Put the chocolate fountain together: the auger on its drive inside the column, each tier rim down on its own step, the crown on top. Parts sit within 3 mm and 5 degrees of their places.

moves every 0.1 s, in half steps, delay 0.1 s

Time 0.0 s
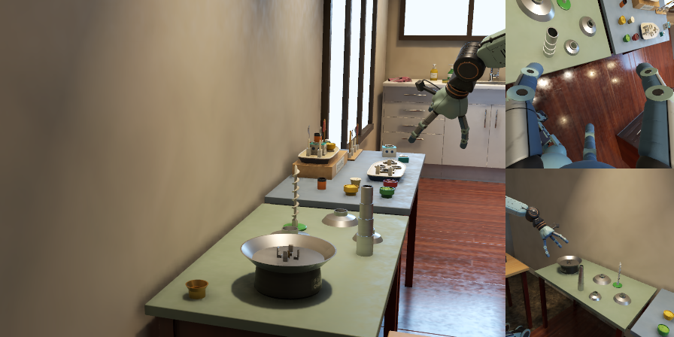C512 R626562672489576564588478542142t500418647i571541647m429541647e690489571

hold
B501499500
B502496500
B504492500
B507487500
B509483500
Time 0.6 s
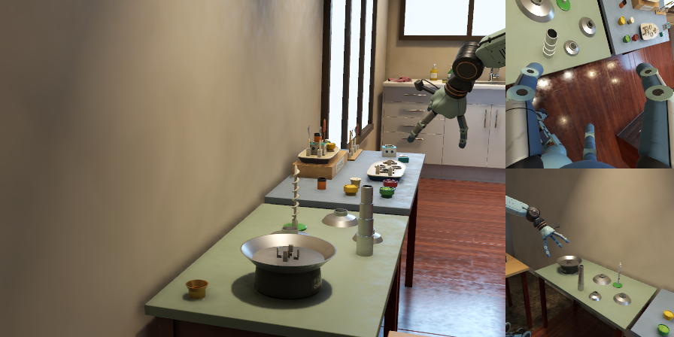C512 R625562674489576564588478542142t500418647i571541647m429541647e688489574

B511479500
B513476500
B515473500
B517471500
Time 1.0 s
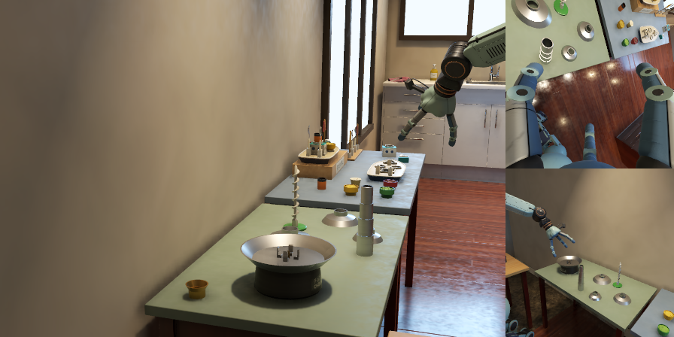C512 R619562683489576564588478542142t500418647i571541647m429541647e682489585

B518468500
B519466500
B519465500
B520463500
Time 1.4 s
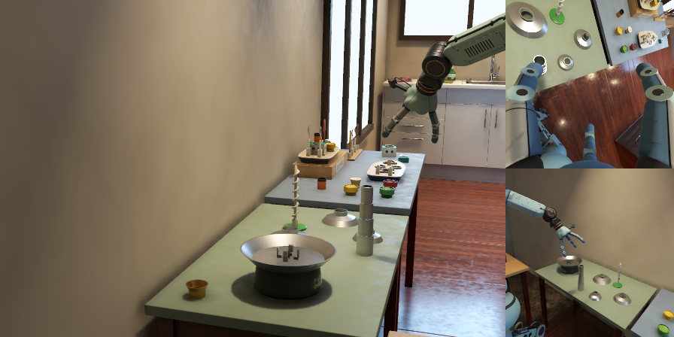C512 R610562698489576564588478542142t500418647i571541647m429541647e674489599

B521462500
B521462501
B521462501
B520463500
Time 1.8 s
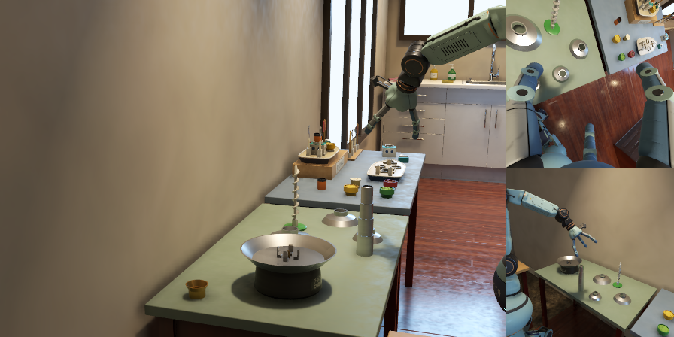C512 R600562714489576564588478542142t500418647i571541647m429541647e664489615

B519465500
B519466500
B518468500
B516471500
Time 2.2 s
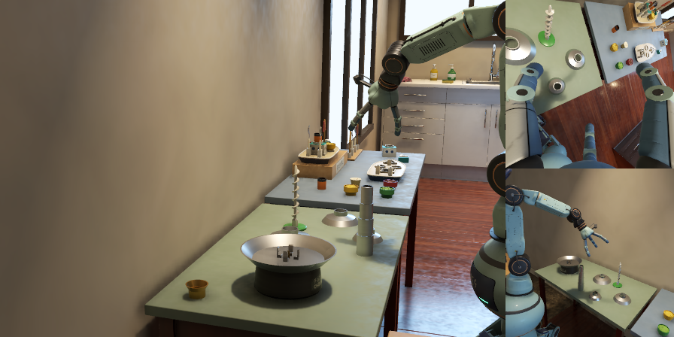C512 R591562729489576564588478542142t500418647i571541647m429541647e655489630

B514473500
B513476500
B511480500
B509484500
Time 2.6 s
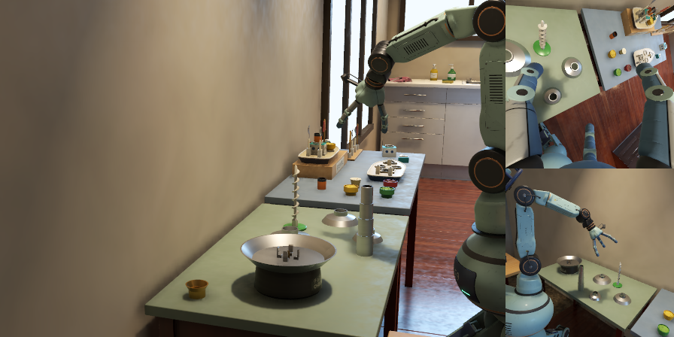C512 R585562740489576564588478542142t500418647i571541647m429541647e649489640

B507487500
B505491500
B503495500
hold
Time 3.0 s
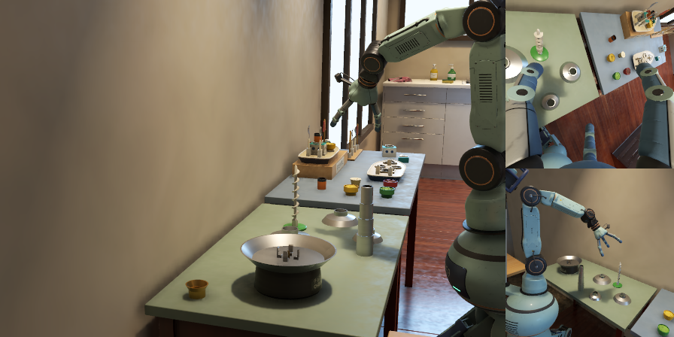C512 R582562745489576564588478542142t500418647i571541647m429541647e646489645

hold
hold
hold
hold
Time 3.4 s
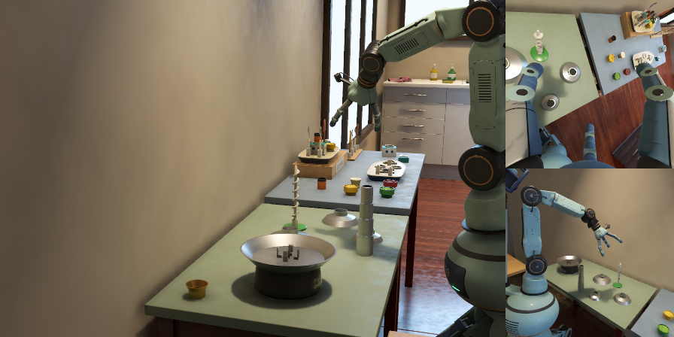C512 R582562745489576564588478542142t500418647i571541647m429541647e646489644

R496502502501492498500t500512500i490494500m510494500
R492506503503486497500
R488510505503480497500t500510499i491495499m509495499
R484512507504472495500t500507499i491495499m509495499
